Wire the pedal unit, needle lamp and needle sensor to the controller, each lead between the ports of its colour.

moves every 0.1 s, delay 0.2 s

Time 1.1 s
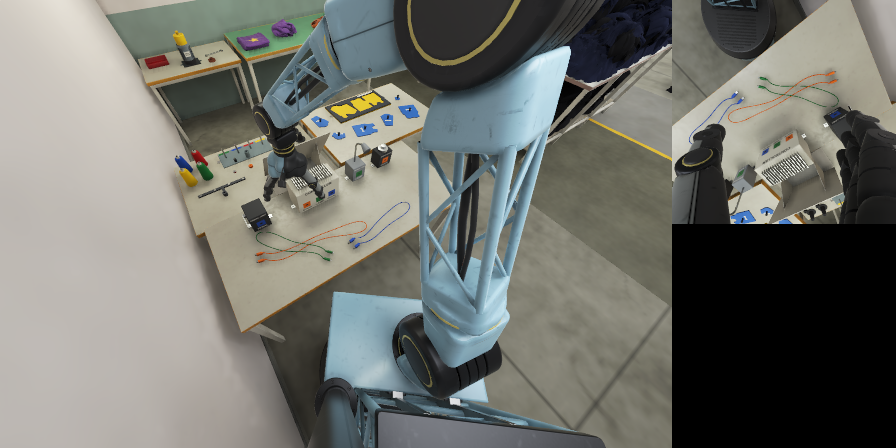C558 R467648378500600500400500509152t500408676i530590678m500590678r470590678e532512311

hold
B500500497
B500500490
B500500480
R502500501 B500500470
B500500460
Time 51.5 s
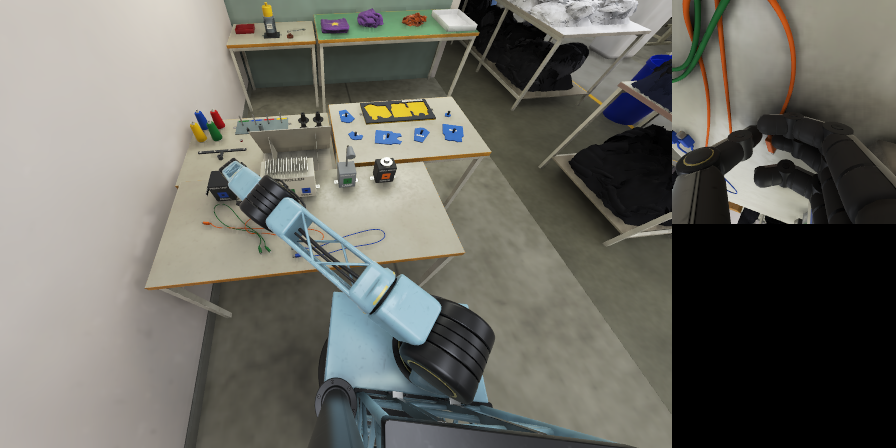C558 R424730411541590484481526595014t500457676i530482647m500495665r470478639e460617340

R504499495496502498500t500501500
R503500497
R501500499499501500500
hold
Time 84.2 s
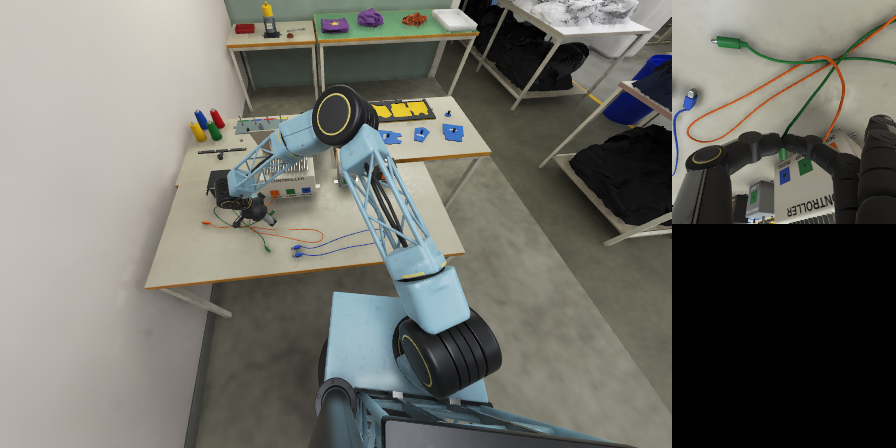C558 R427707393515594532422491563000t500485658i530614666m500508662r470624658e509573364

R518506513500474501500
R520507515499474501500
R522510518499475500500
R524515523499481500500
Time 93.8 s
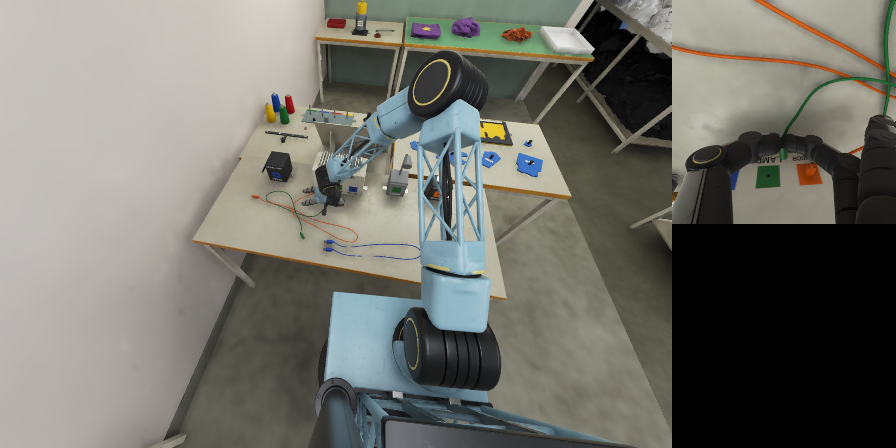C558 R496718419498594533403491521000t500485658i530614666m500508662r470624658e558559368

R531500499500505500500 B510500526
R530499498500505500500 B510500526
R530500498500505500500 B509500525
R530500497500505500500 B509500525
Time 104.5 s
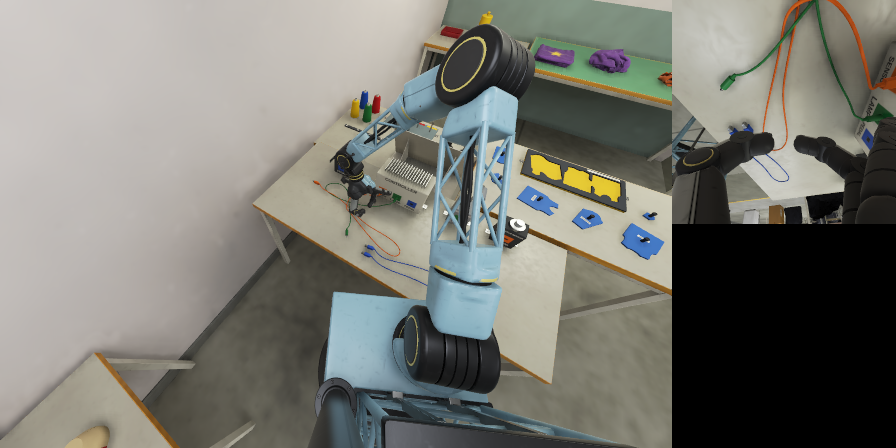C558 R535702397529593477577492563023t500476658i530622659m500522660r470624658e565550360

R480503492500528501500e500504503
R478504492500528500500e509509506
R475506490500526500500e517515508
R474511490500516501500e514518510
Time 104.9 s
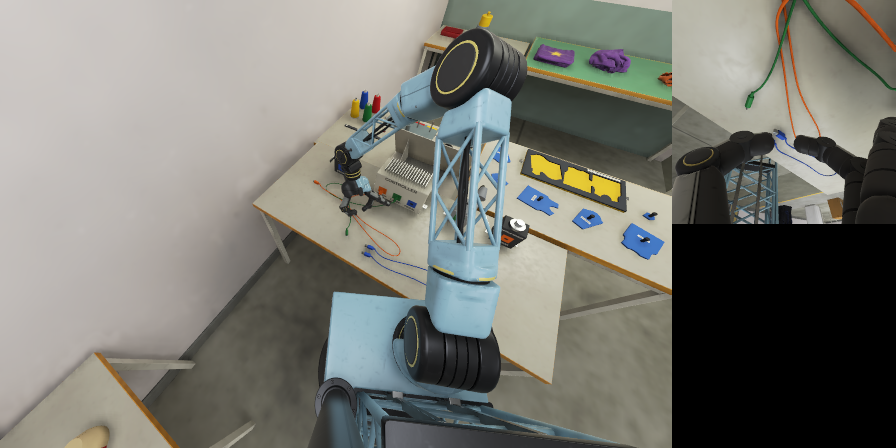C558 R527703395519593469595492532023t500476658i530622659m500522660r470624658e564551361

R475515490500507501500
R484511494
R494504498
hold
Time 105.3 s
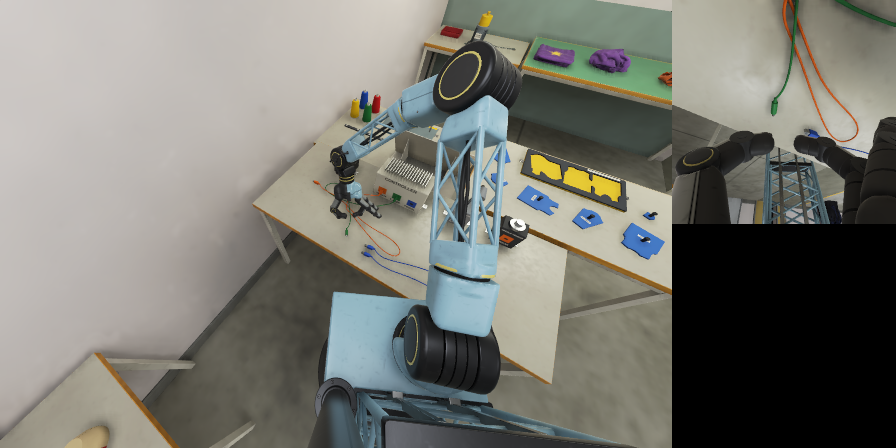C558 R515708390510593465599491506023t500476658i530622659m500522660r470624658e566558365

hold
R500517500500502500500
R501534500500505500500
R502545501499505500500
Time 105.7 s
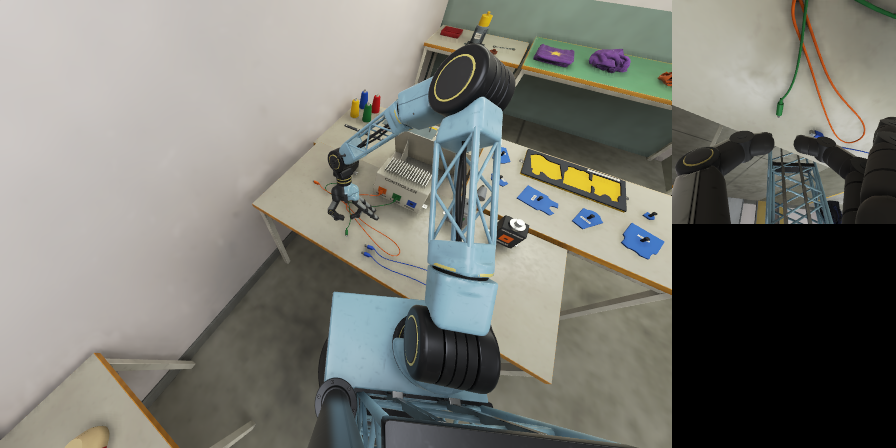C558 R515709390510593465599492506023t500476658i530622659m500522660r470624658e567559366

R500545501500503501500
R500536500e494525513
R500525500501501500500
R500512500
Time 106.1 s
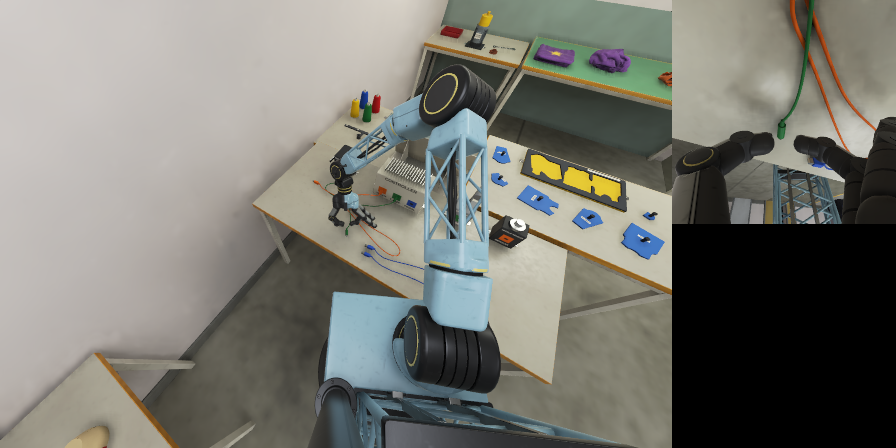C558 R515727390507593463600492500023t500476658i530622659m500522660r470624658e566573374

hold
hold
R503502499t500502501i500503497m500497500r500501499
Rt500503501m500495500
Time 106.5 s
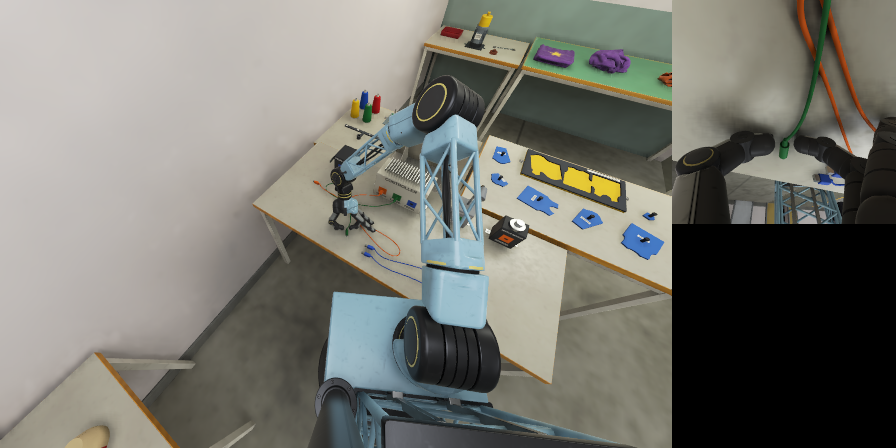C558 R515731390507593464600492500022t500477657i530622659m500522660r470624658e565574375

R503502499
Rt500503501i500503497m500495500
Rm500495500
Rt500502501m500495500
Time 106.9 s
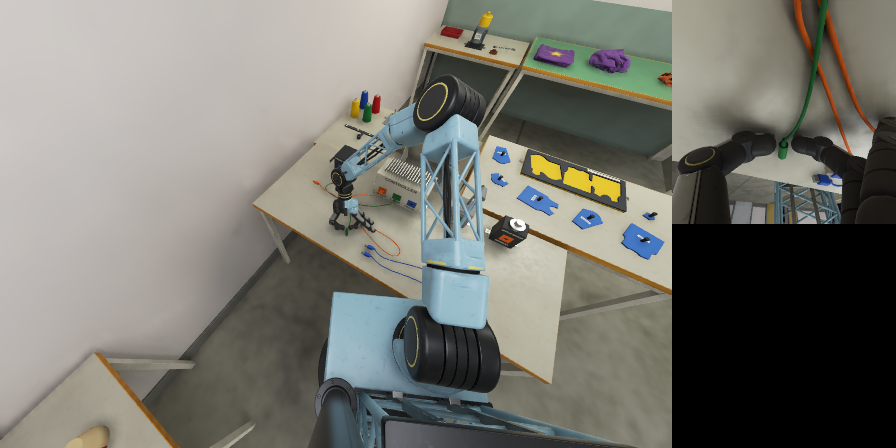C558 R515731390507593464600492500016t500479657i530621660m500518660r470623659e565574374

Rt500503501m500495500
Rt500503501m500495500
Rt500503501m500495500
Rt500503501m500495500
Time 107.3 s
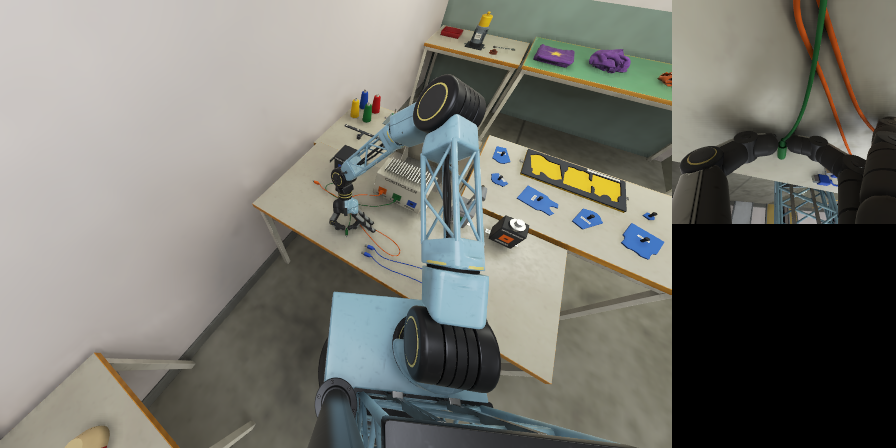C558 R515731390507593464600492500007t500482657i530621660m500512660r470623659e565574374

Rt500504501m500495500
Rt500498501m500495500
Rt500499500m500497499
R502501499t500503499i500503497m500494496r500501499
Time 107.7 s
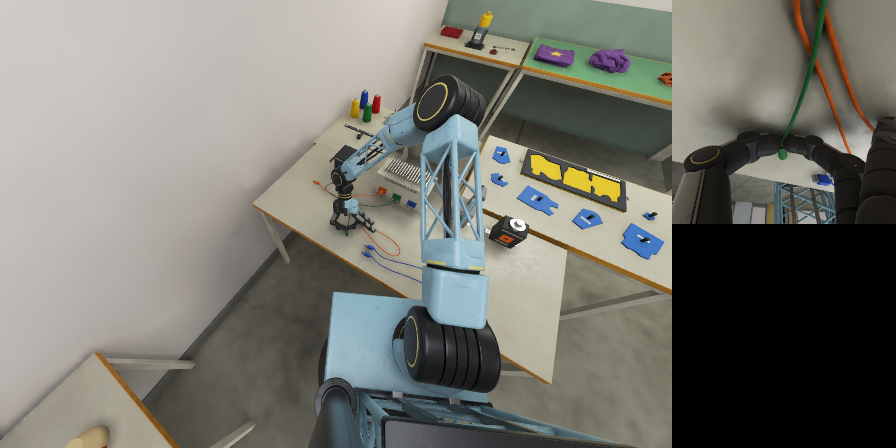C558 R515731390507593464600492500001t500484657i530621660m500508661r470623659e565574374

R501494499i500501499r500499500
R501486499r500499501
R500477500i500501499m500494496r500499500
R500475500t500504499i500500499m500492496r500500499
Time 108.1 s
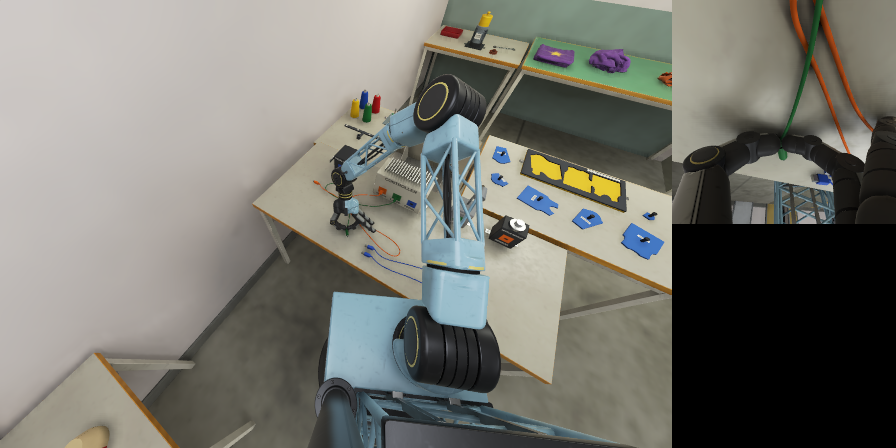C558 R516731390507593464600492499000t500484657i530620661m500507661r470621660e565573374

R500483500t500504498i500499501m500492495r500498502
Rt500505498i500499501m500491495r500492506
Ri500499501m500490494
Rt500506497i500498501m500489493r500492506
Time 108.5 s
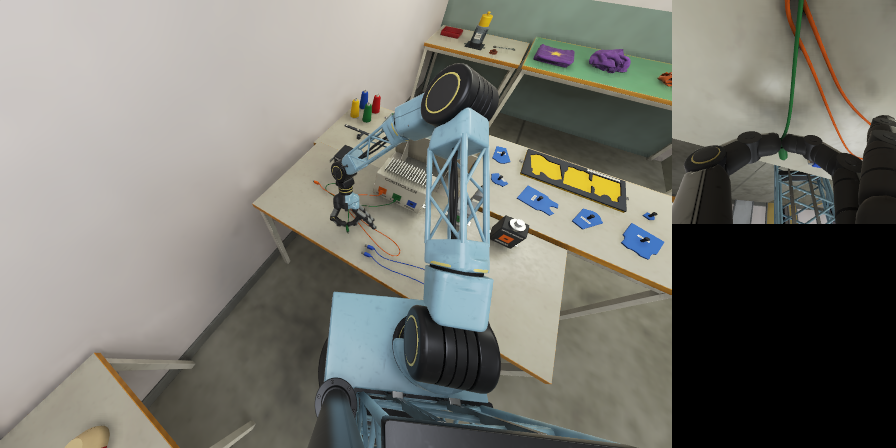C558 R516722390507593464600492499000t500484658i530616665m500508661r470619661e567567371

Ri500497502m500488493r500493505
R505492505500495500500t500507496i500497502m500487492r500493504
R514481512500488500500i500494504r500495503e503489494
R525474514500482500500t500508496i500493505m500486491r500496502e507484490
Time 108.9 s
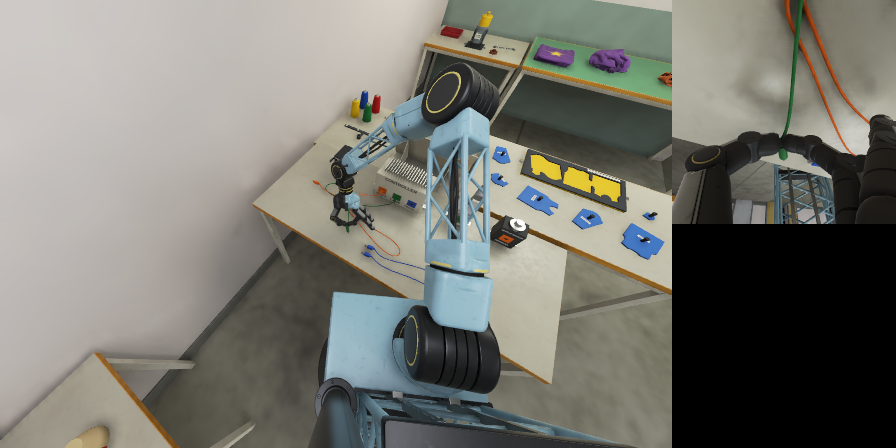C558 R516722390508593464600492500000t500485658i530613666m500508661r470609669e568567371

R533475511500477500500m500485491r500495502e512483489
R537479507500473500500t500509496m500484490r500496502e514483488
R537484503500472500500t500509495i500501499m500483489e512484488
R536490499500472499500t500510494i500503498r500501500
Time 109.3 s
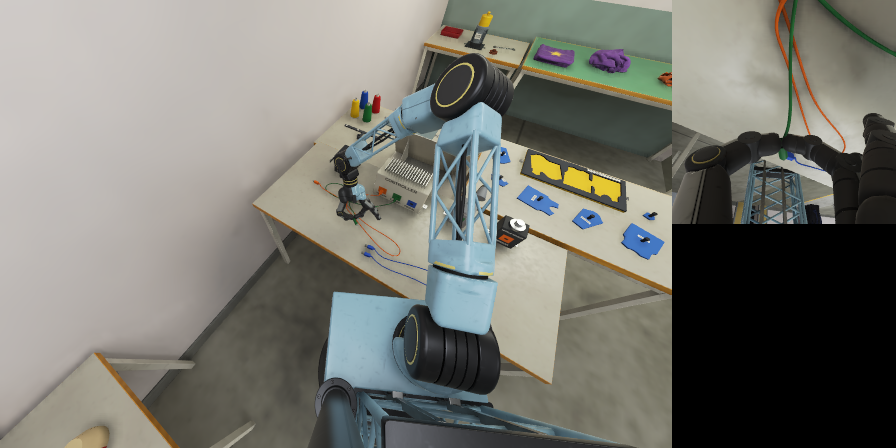C558 R526713395516593467597492524000t500485658i530608670m500508661r470603672e571561367

R534493497500473499500t500511494m500482487r500502499
R533495495500473500500i500501499m500481487r500502499
R532496494501473500500i500501499r500502499
R532497493501473500500t500512493m500479486
